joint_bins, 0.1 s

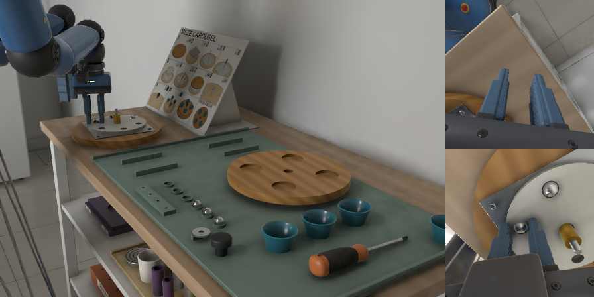R joints -53 19 77 0 -96 -15, 364 164 44, 0 0 -100, 93 -37 0, 23. L joints 25 -9 116 0 -107 -72, 344 340 72, 0 0 -100, 73 68 0, 29. Torso joints 818. Base. Camera -38 -1135 429, 50 80 -34, 85 -53 0

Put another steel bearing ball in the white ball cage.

128 128 132 128 124 128 63 128 128 128 128 128 128 78 128 128 128 128
